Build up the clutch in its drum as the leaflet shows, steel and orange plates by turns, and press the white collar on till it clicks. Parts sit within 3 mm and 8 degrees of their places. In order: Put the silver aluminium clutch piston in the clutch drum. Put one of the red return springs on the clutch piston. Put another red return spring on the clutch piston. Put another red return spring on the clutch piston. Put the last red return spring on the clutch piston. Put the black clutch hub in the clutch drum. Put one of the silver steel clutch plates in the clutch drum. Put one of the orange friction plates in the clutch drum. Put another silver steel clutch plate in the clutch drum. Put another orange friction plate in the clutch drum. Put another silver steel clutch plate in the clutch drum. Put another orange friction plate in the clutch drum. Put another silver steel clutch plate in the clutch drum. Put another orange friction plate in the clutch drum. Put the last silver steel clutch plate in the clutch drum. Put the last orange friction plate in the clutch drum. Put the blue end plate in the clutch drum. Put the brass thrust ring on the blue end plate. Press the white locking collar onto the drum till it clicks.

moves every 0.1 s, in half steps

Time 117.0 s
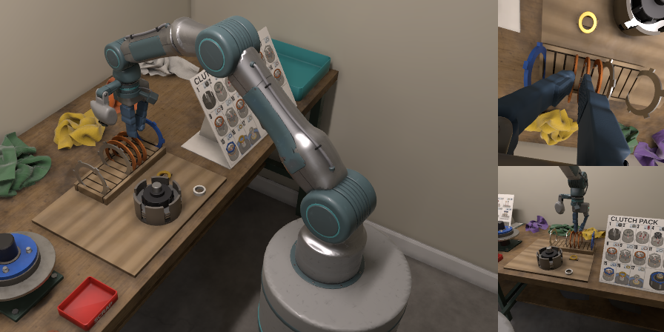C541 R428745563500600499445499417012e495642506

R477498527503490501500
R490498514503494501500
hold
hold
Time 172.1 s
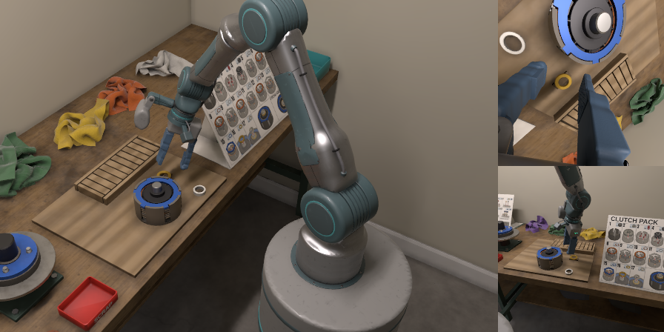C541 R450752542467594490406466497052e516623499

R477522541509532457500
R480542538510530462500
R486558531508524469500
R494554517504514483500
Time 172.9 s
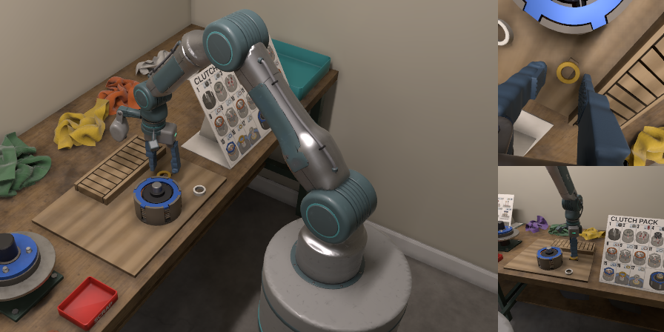C541 R445766551496600501402496519052e500636504

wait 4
R502498500
hold
hold
R502506500
R502518500498500500500
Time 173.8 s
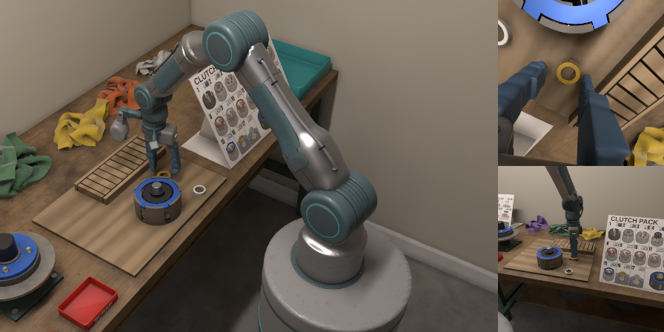C541 R445768551496600501402496519052e499637504

R502528500
R502530500498500502500
R502526498
R504518497
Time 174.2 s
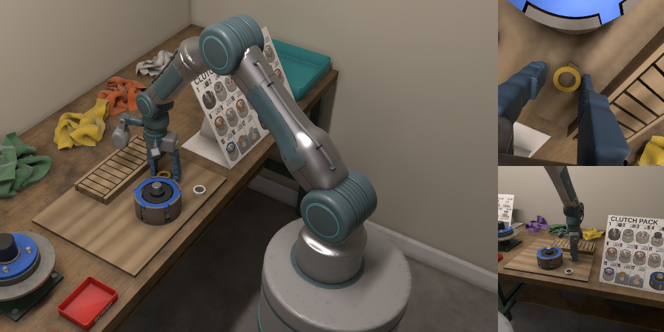C541 R445774551495600499402496519052e497640507

R502508498
R504502499
hold
hold
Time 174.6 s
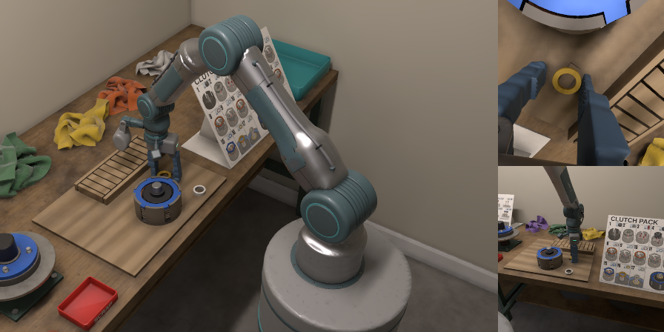C541 R445775551495600499402495519052e497641507

R502496498500500500479
hold
hold
R500498500
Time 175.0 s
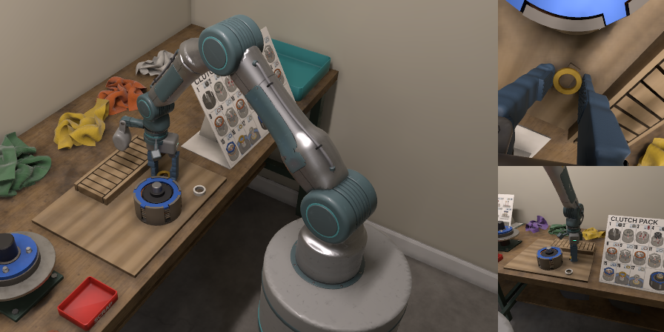C541 R445775551495600499402496519040e497641507

hold
hold
hold
R502484500
R504466499
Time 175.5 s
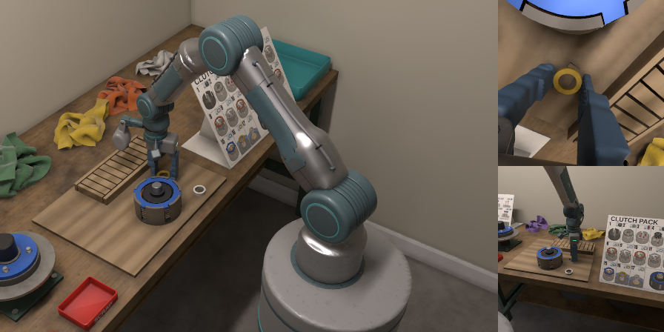C541 R445774551495600499402496519040e497640507

R504440497
R503418493
R504404475
R503402449
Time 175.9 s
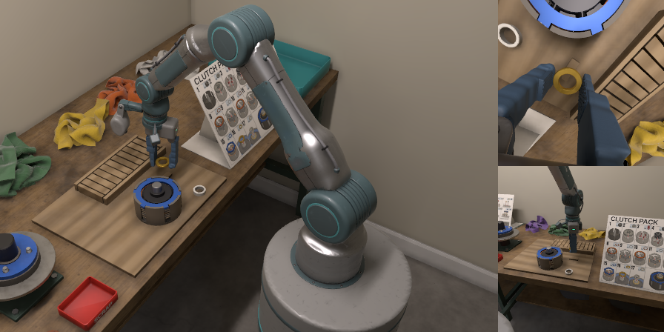C541 R446759549495600500402495519040e503631501

R501428414
R501462392502500498500
R499490394
R500504411
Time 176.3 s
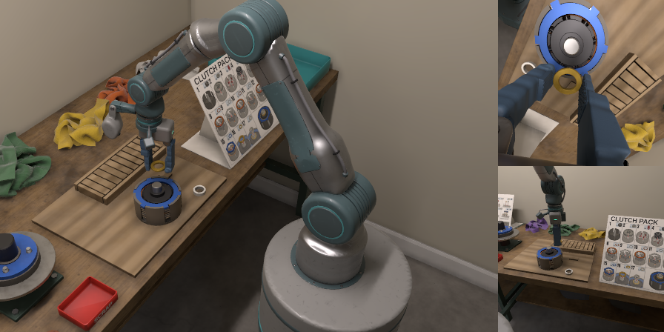C541 R445749529496600501402496519040e508621487

R501512441
R502514465
R501508486
hold
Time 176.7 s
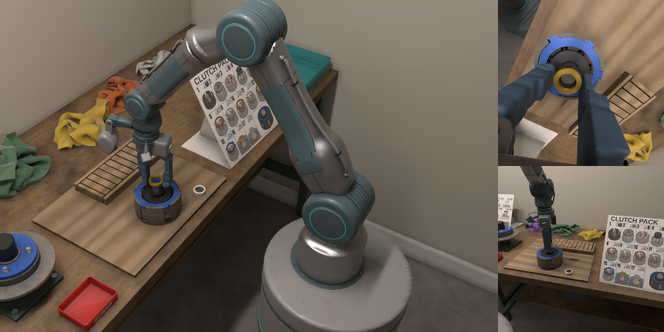C541 R445751520496600501402496519040e507621484

hold
R502506500498500500500
R504514499498500502500
R504520499498500502500
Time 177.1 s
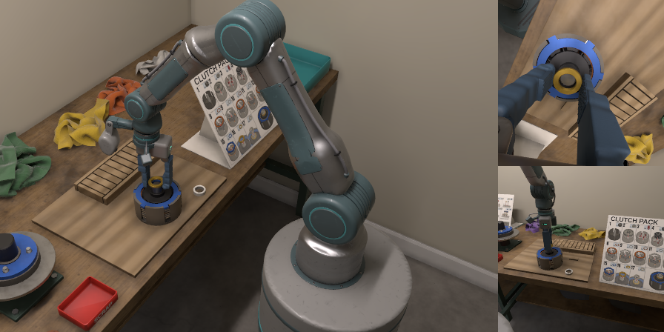C541 R445753520496600500402496519040e506621484

R504520499
R502520500
R502520500
R502510500
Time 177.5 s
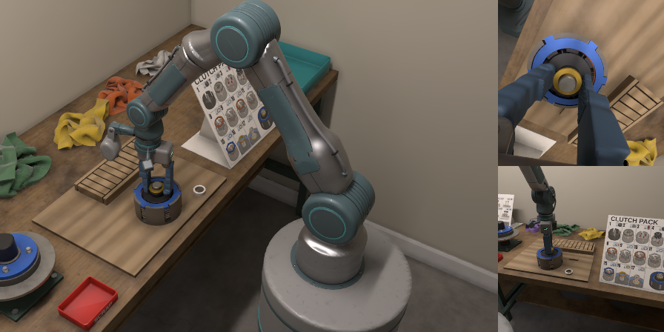C541 R445758520495600499402495519040e504624486

hold
hold
R500498500500500500510
R500498500500500500509
hold
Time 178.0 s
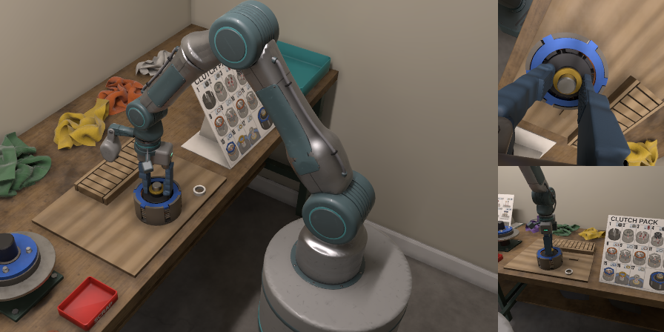C541 R445759520495600499402496519043e503624486

hold
hold
hold
hold
R500482500
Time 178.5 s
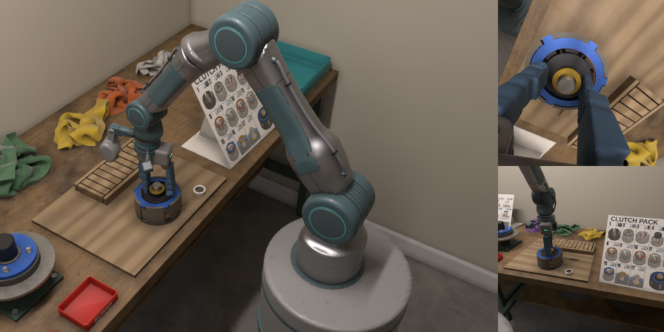C541 R445759520495600499402496519049e503624486

R502466502
R518452507498492502500
R536448518498482502500
R569462538501464504500
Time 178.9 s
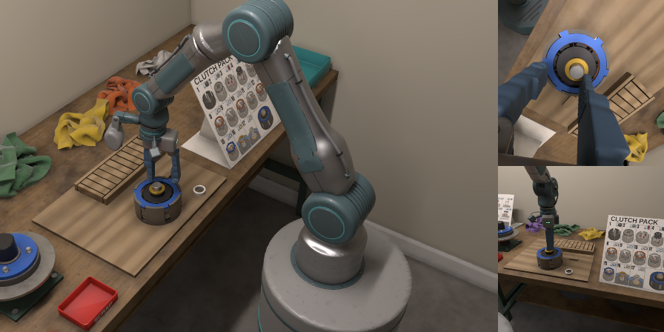C541 R448750522494600498401494513049e510619485

R595488553503450506497
R604520557502448506500
R593544551500452506500
R563566533500466502500
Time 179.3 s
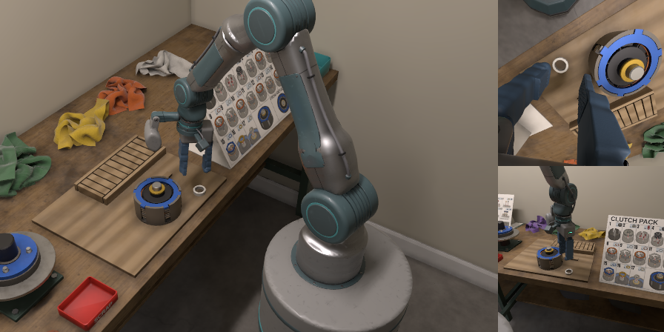C541 R470755534490599496404489473046e519617491

R535574517502482501500
R513562504502492501500
R506540500
R503516499
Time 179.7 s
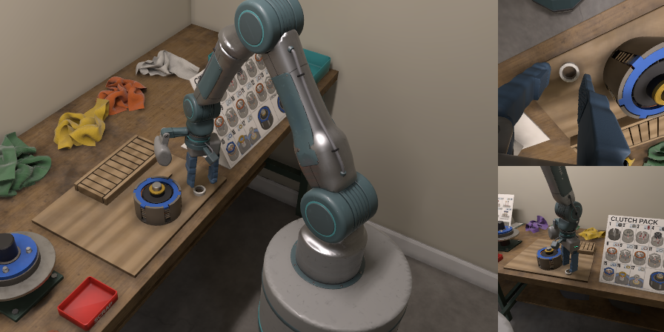C541 R473767535490599496406489468046e515623499

R501502498
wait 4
R501498498
hold
hold
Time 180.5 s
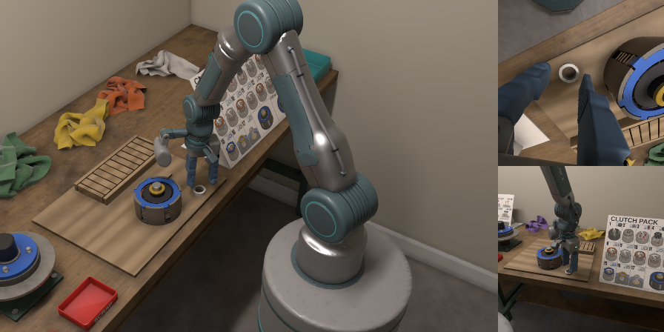C541 R473767535490599496406489468046e515623499

R501508498
R501518498
R501526498
R501528498
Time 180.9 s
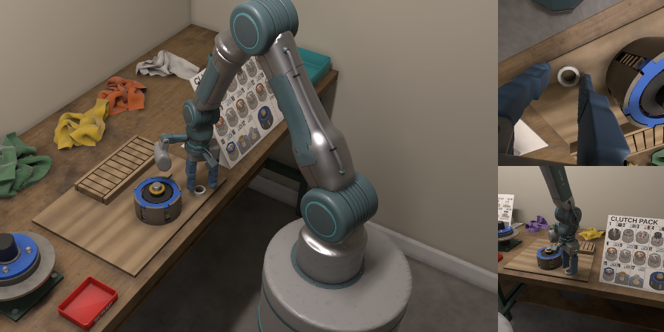C541 R473772535490599496406489468046e513625501

R501524498
R501518498
R503508499
hold
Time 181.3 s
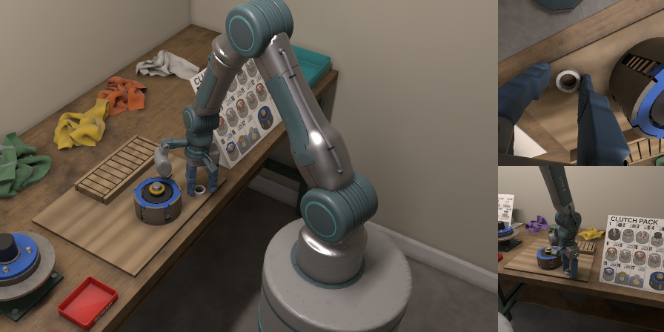C541 R473775535490599496406489468046e511627503

hold
R503498499500500500479
hold
hold
hold
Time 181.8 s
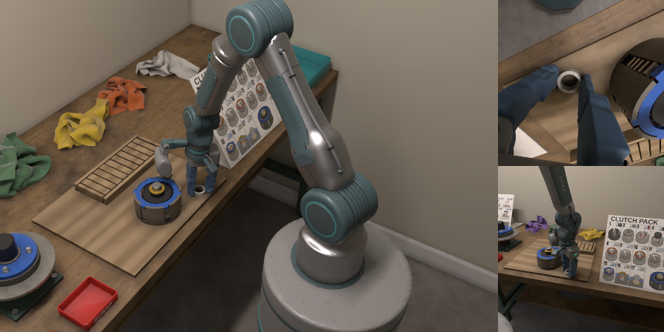C541 R473775535490599496406489468035e511627503

hold
hold
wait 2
R500484500
R501466498
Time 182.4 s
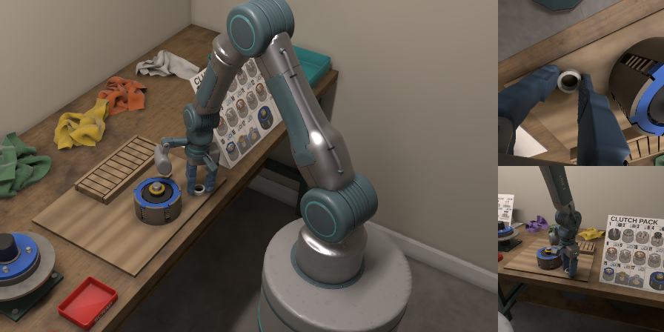C541 R473773535490599496406489468034e511627502

R503442499
R498422495
R480406484
R458404470
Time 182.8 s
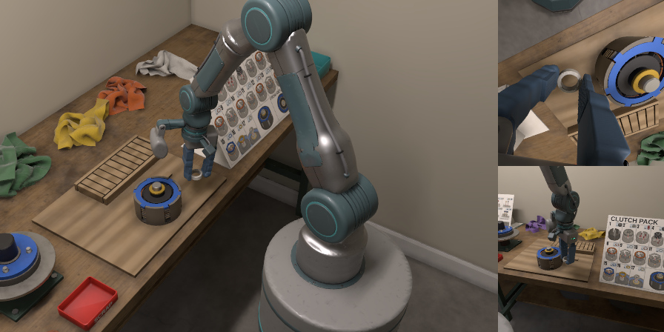C541 R470756533490599497406489468034e518619494

R430432452
R411464439
R413486439497500501500
R427494449
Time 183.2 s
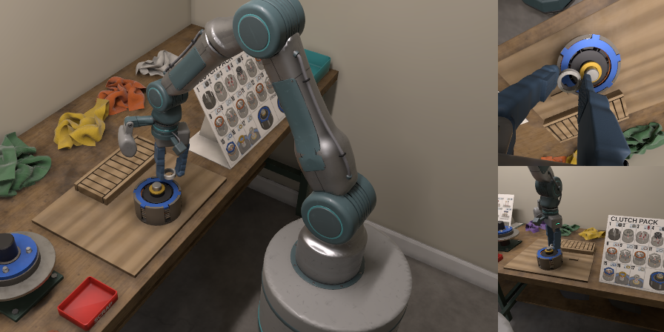C541 R452749521490599496406490468034e515617485

R449498463
R468500476
R485500488
R497498497
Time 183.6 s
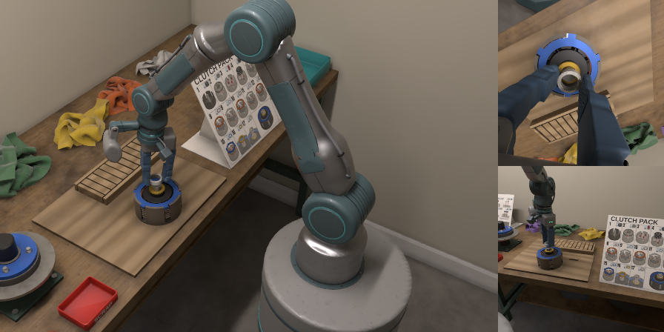C541 R445749517490599496406489468034e511618483

hold
hold
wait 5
R504504501
R504512501
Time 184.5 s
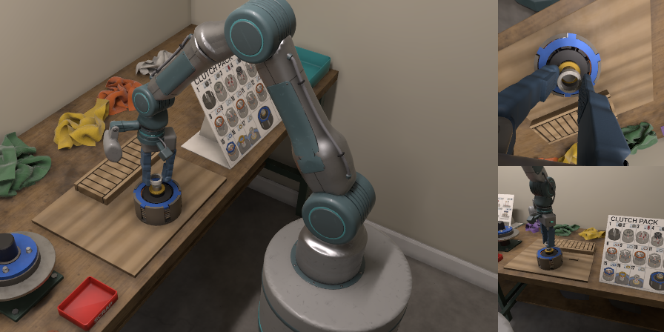C541 R446749517489599496406489468034e510619483

R502516501
R503516499
R503514499
R503512499
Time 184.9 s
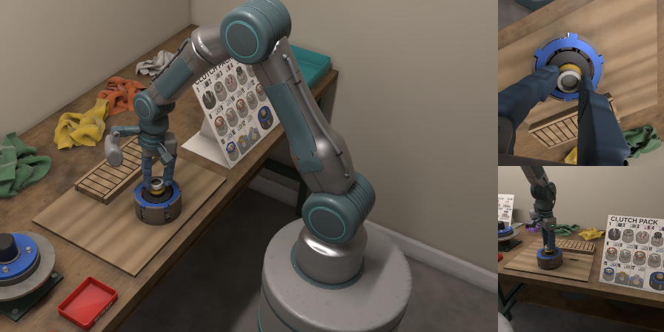C541 R446753517490599496406489468034e508620485

hold
hold
hold
R503504499
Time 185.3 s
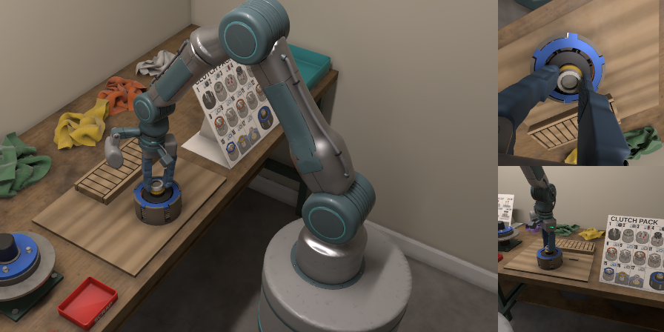C541 R446754517489599496406489468034e508620485

R503512499
R503514499
R503514499
hold
hold
